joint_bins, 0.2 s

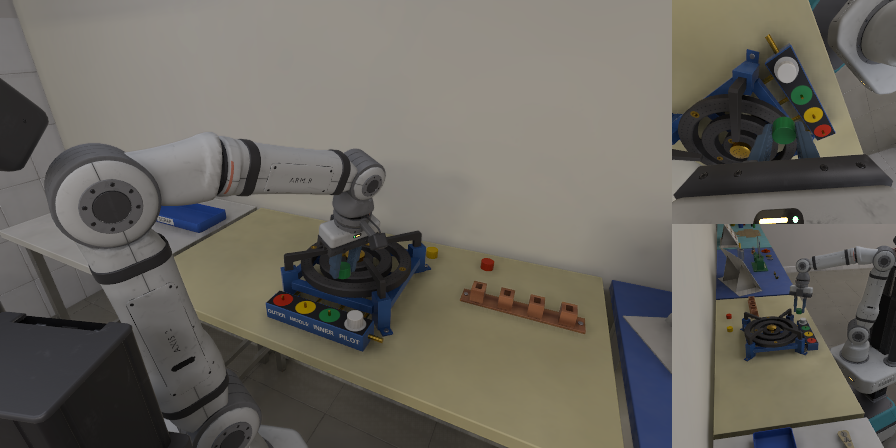R joints 42 -13 119 16 74 -90, 335 -166 142, 19 18 -96, -69 72 0, 31. Torso joints 234. Base. Camera -313 -282 560, 88 17 -43, 17 -98 -4

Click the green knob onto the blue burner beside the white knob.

128 120 151 129 117 109 45 128 128 128 128
